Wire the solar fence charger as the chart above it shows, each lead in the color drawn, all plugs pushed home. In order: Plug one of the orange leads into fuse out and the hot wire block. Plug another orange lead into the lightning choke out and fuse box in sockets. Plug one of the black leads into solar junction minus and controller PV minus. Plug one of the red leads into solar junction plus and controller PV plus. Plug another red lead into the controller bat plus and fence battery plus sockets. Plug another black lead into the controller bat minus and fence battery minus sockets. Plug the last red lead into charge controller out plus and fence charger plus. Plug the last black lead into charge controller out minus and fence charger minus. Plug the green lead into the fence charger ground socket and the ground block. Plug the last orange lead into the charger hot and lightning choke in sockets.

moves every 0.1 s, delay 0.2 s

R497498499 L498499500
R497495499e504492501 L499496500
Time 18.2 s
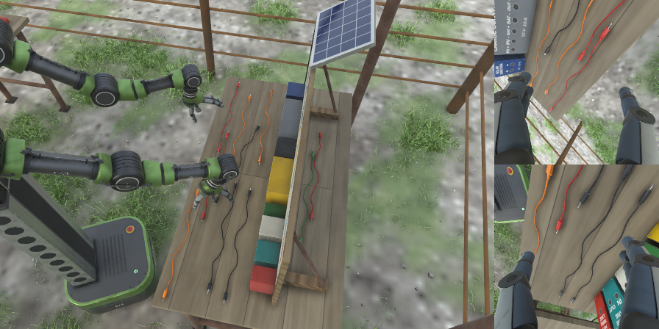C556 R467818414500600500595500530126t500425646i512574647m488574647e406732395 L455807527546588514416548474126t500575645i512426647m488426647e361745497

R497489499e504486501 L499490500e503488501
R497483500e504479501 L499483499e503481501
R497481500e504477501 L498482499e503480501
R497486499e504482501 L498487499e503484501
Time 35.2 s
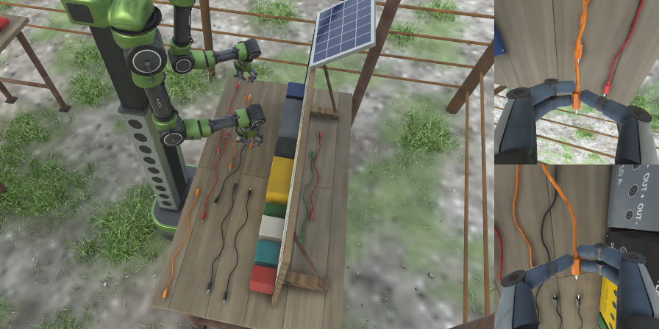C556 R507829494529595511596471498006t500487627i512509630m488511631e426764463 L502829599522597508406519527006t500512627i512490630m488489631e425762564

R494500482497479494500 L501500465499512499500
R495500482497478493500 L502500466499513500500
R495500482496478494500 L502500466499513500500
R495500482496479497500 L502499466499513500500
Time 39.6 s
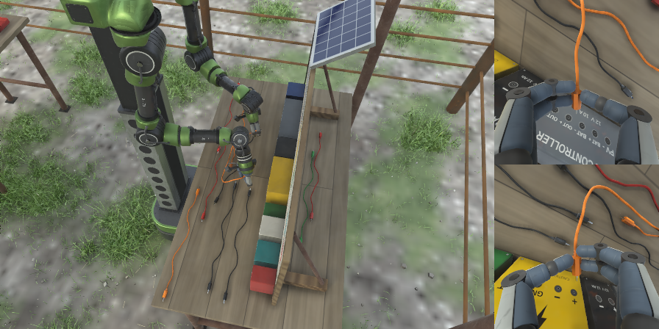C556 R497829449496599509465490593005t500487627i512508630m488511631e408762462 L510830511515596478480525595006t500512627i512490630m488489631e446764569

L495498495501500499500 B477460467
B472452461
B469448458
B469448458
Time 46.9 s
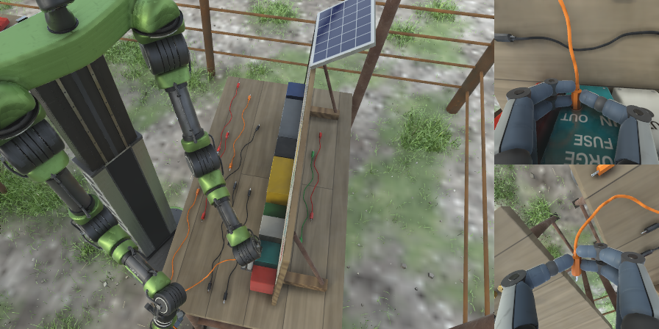C556 R437833301506599508558490581005t500487627i512508630m488511631e381763367 L504839361497600491526509596005t500512627i512490630m488489631e463751420

hold
hold
R501499501 L504499499t500492495i500508495m500509494
R500499502 L499499500500500500500t500498499i500501498m500502497
R500498503 L499500501t500506502i500493500m500494499
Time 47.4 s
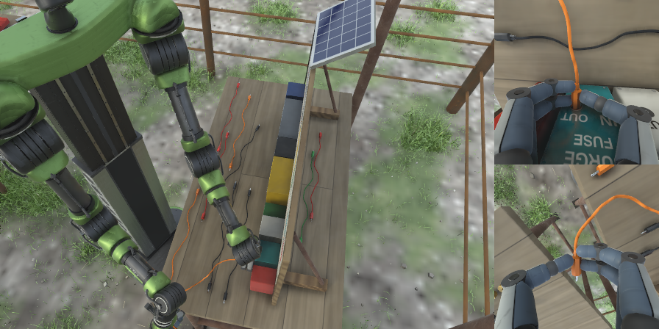C556 R437833301506600508558490581005t500487627i512508630m488511631e381763367 L504839361498600491526509596005t500512627i512490630m488488631e463751420

R499498503 Lt500509503i500490501m500492500
R498497503 L499499501t500510503i500490501m500492500
R497497504 L497496501t500506502
R497497504 L493485504t500502500i500498500
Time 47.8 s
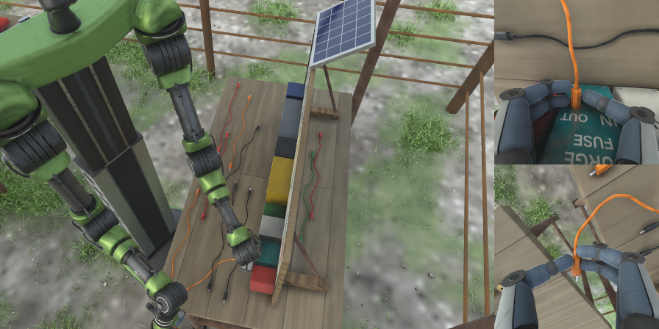C556 R438833301505600508558490581005t500487627i512508630m488511631e380763368 L505840361498600491526509596021t500519629i512482631m488482630e463751421

R497497504 L489474509499498500500m500499500
L487473520496492499500m500501500
R498498503 L486478529493486498500
R499498503 L486486536491482498500
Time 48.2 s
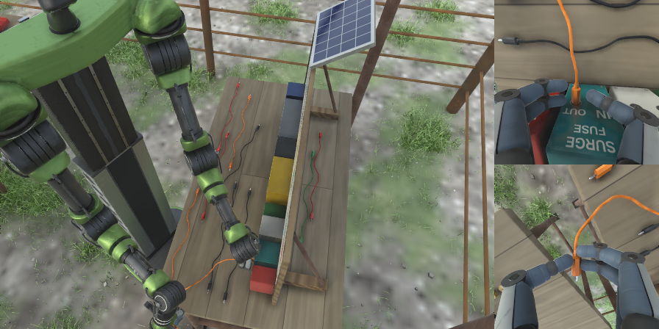C556 R437832302506600508558490581005t500487627i512508630m488511631e379763369 L502833363499599489523511597025t500521629i512480631m488479630e459755427

R499497504 L487490538491480498500
R499497503 L488493539490479498500
R498497503 L488494538490479498500
R498498502 L488495538490479498500
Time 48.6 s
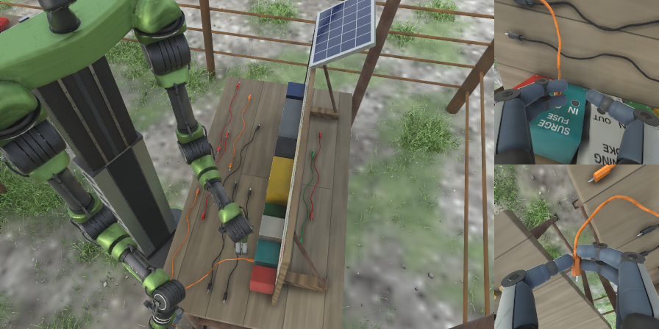C556 R436831303505600508558490581005t500487627i512508630m488511631e379763369 L497829375506598479501521598024t500521629i512480631m488480630e450762444

R498498503 L488494538491480498500
R498498503 L487494538492479499500
R498498503 L487494538493479500500
R498498503 L487494539494478501500
